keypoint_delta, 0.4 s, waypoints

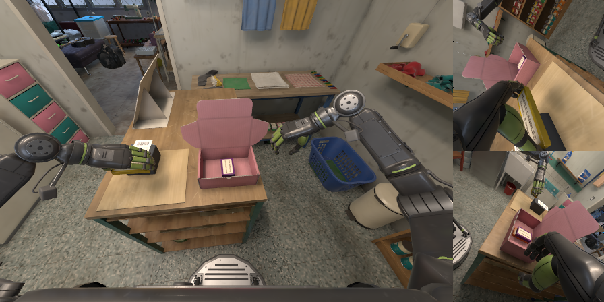R 208 405 362, -9 100 1, -99 -9 7, 35, tips 15 21 124, 21 72 125, 4 72 125, -12 73 121, -27 75 109. L -329 435 310, -4 91 40, -100 0 -9, 96, tips 15 23 117, 21 -116 119, 4 -114 121, -12 -110 120, -28 -106 101. Base. Head 0 48. Camera 564, 0 74 67, 100 0 0

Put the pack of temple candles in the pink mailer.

R501500500494500501503501500t500500500i500501500m500500500r500500500l500500500 L612494521502500503502499501t499498501i500509504m500503501r500501500l500500500 B500500500
